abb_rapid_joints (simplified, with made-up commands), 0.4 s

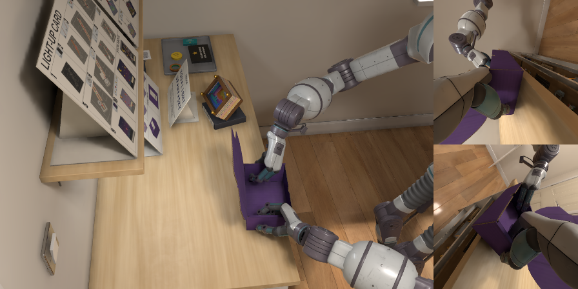R joints 45 37 -40 112 42 -62 -47, 667 -108 838, 52 -18 -84, 14 98 -12, 15, tips 19 40 153, 28 76 153, 6 73 152. L joints 43 47 -44 104 91 -30 -105, 688 114 834, 74 -28 -61, 24 96 -15, 7, tips 19 -50 153, 30 -77 153, 6 -77 154. Torso joints 502. Base. Camera 945 945 2063, -9 -70 -71, -99 12 1
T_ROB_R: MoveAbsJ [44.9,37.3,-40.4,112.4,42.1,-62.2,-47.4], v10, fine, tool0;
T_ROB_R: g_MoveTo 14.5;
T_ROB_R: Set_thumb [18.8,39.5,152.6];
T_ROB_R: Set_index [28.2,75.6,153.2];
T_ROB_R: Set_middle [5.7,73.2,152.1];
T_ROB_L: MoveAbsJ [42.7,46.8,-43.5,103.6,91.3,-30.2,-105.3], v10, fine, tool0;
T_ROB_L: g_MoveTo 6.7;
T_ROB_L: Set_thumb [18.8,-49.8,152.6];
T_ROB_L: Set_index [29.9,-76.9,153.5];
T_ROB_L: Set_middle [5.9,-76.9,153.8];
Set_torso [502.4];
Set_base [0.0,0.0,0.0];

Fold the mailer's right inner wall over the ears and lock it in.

T_ROB_R: MoveAbsJ [47.7,35.2,-41.8,110.7,41.2,-69.3,-44.1], v30, fine, tool0;
T_ROB_R: g_MoveTo 0.0;
T_ROB_R: Set_thumb [24.9,75.4,138.9];
T_ROB_R: Set_index [29.4,55.0,146.7];
T_ROB_R: Set_middle [5.9,63.8,150.0];
T_ROB_L: MoveAbsJ [39.8,45.2,-41.8,102.4,95.1,-28.5,-114.3], v50, fine, tool0;
T_ROB_L: g_MoveTo 0.0;
T_ROB_L: Set_thumb [21.8,-58.0,149.7];
T_ROB_L: Set_index [30.0,-75.5,153.1];
T_ROB_L: Set_middle [6.1,-76.0,153.7];
Set_torso [500.9];
Set_base [0.0,-0.1,0.0];
